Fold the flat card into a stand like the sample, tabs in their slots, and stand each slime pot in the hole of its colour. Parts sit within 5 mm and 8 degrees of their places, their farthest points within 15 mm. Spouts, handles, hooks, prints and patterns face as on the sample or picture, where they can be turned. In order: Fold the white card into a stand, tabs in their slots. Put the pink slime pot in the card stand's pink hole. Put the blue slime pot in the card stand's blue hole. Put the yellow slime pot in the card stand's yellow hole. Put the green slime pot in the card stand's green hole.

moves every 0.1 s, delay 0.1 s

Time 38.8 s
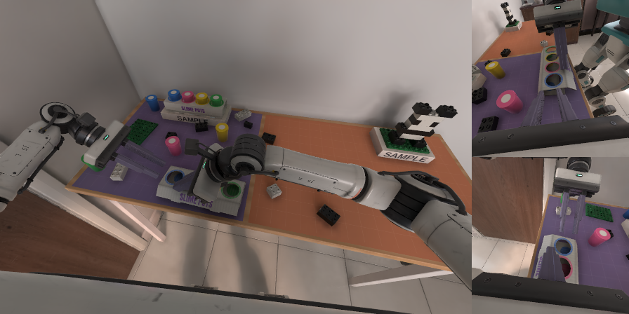C552 R461614311431571514520500598000e580575281 L445616327577563485481501402032e385578263

L501500500
hold
hold
L500499494500502503540
L499498489501503507540
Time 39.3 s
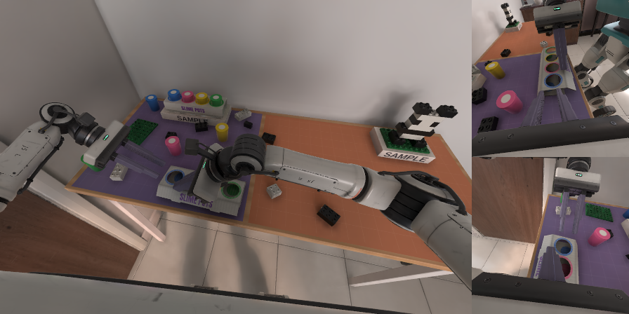C553 R461614311431571514520500598000e580575281 L446616327577563485480500402032e385578262

L500499489502503508540
R500501500 L501500493502503506540
L504500496501503503540
L506500498500502502540
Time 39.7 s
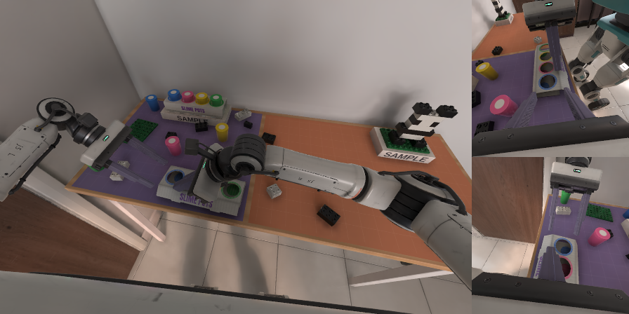C552 R461614311431571514520500598000e580575281 L446615323569570483475501403072e383576262

L509502497499501500540
L512504497500500500540
L515507497500500500500
L516509496
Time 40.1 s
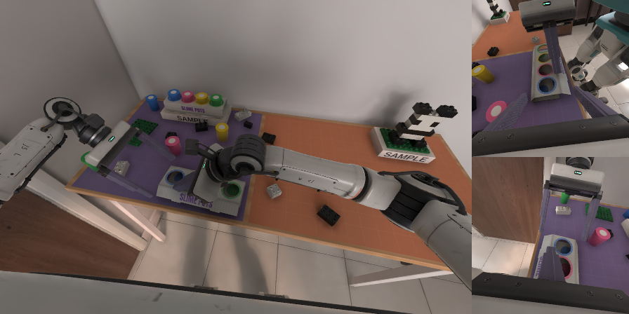C553 R461614311431571514520500598000e580575281 L451617322568571482474500403128e384578262

L516509496
L515508496
L509505497
L503502499
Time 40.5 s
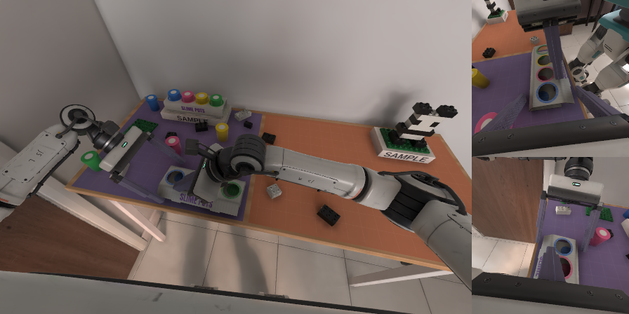C553 R461614311431571514520500598000e580575281 L457620320568571482474500403128e386580262

hold
hold
L500501501500500500460
R500500500 L501501502500500500460
L502501503500500500460
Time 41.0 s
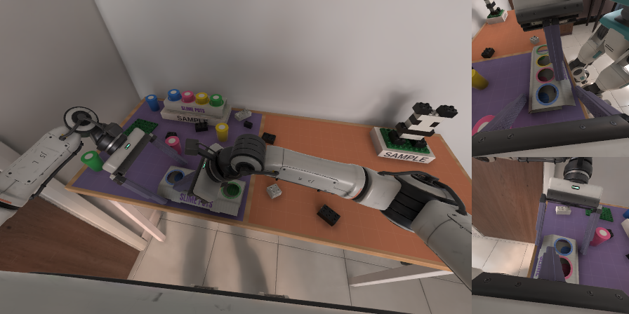C553 R461614311431571514520500598000e580575281 L458621320568571482474500403127e386580262

R500499500 L501501503
L501500502500500499490
L501500501499500500490
L501499500498500500490
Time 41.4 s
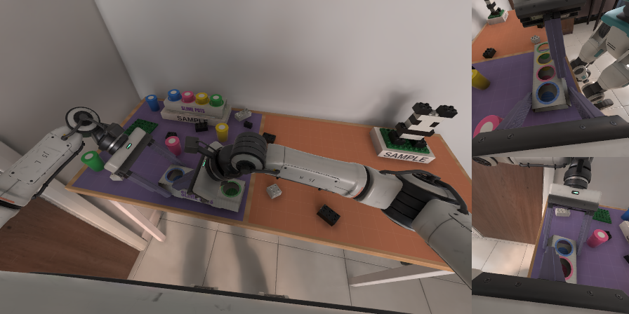C552 R461613312430570515520499598000e580575282 L458621321568571483474502403091e387581262

L501499500498500500490
hold
hold
L499499499497500500490
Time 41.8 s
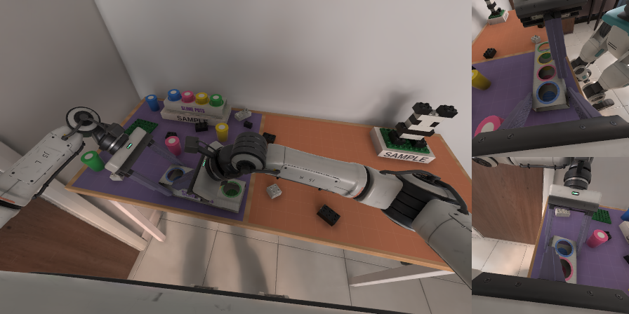C552 R461612312430570515520499598000e580575282 L458621321568571484474502403086e387581262

L499499499497500500490
R502508501499500498500 L500499498497500500490
L500499498498500500490
hold
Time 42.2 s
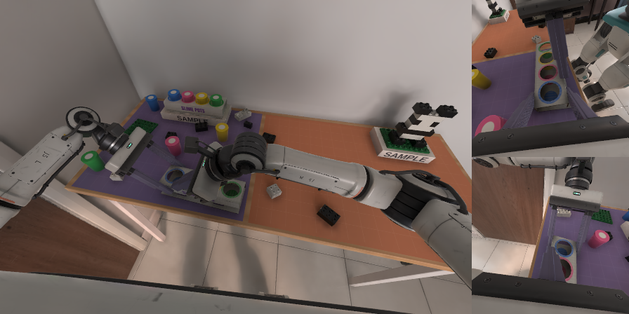C552 R460612311430570514519500598000e580575282 L458621322569571484475502403076e387581262

L499499498
L499499498497501500500
R502509502 L499501499
R502512501 L499503499
R502515500 L499504499
R502518500 L499505499
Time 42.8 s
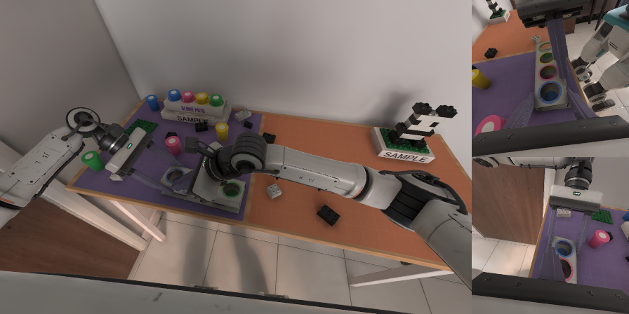C552 R460613311429569514519500598000e580576282 L458622322569571485475504403076e386581262

R502520500 L499505499
R503520500 L499504499494500501504
hold
R504516500
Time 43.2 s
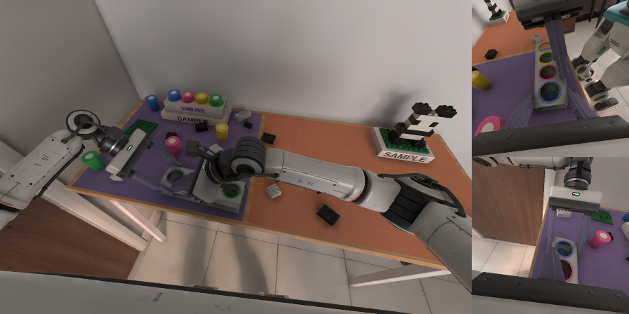C552 R460614311428568515519499598000e580577281 L458622322569571486474506404076e386581261

R504508501
R503500500 L499500499
R502499500
R500500500
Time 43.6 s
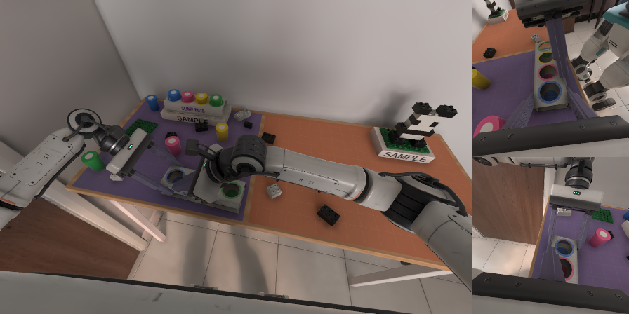C552 R461613311430570514520500598000e579575281 L458622322568571483474502403076e387581262

hold
hold
R500503500 L500500500499500500509
R500504500
R500507500 L500499500
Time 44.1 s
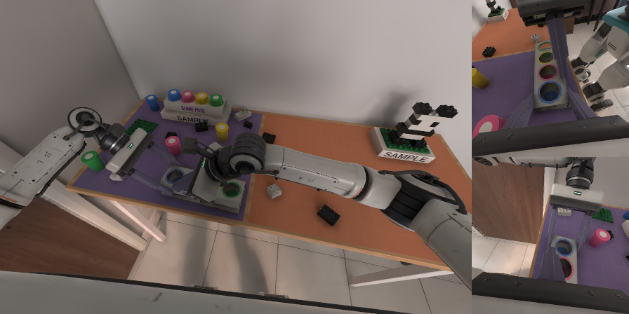C552 R461613311431571514520500598000e579575282 L458622321568571483475501403076e387581263

R500510500 L500499500499500499500
R501512501
R501512501
R501513501
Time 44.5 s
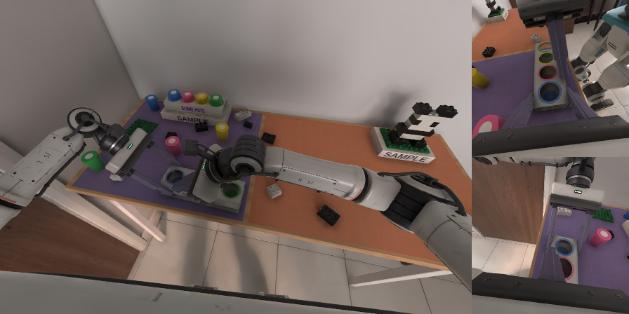C552 R460614311430570514519500598000e580576281 L458622322568571483475501403077e387581263

L501500500
hold
hold
R503508500 L500500500498500499490
R503503500
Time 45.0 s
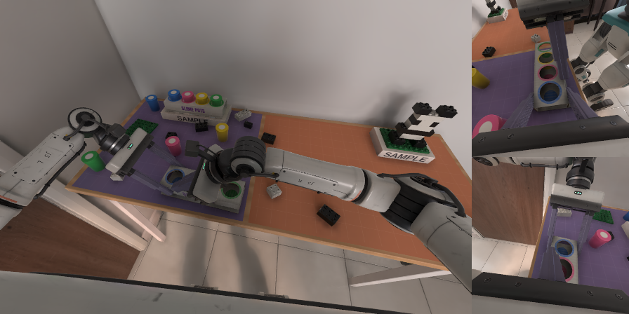C552 R460614311429569514519499598000e580576281 L458622322568571483475501403077e387581263

R502502500 L500499500499500500500
R501501501
hold
R500503501 L500500500
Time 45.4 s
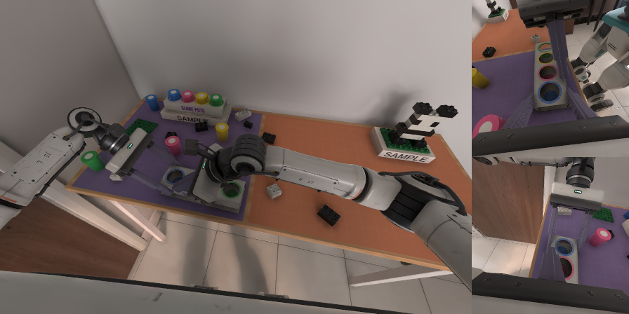C553 R461614311430571514519500598000e580575281 L458622321568571483475501403076e387581263

R500507500 L500502500
R500511500 L500503500
R500513500 L500503499
R500515500 L500503499
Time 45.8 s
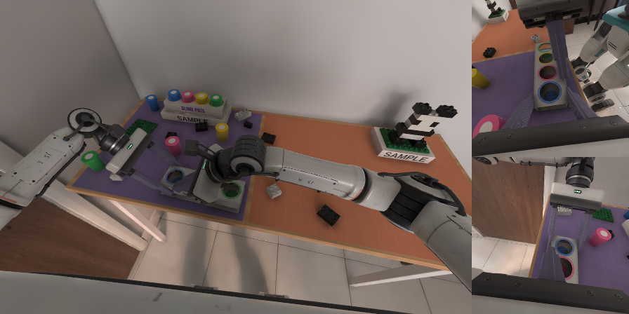C552 R460614311430570514520500598000e580576281 L458622322569571484474503403076e387581262

L500503499
R503512500 L500503499496500501500
R503505500 L500502499
R503497500 L500501499
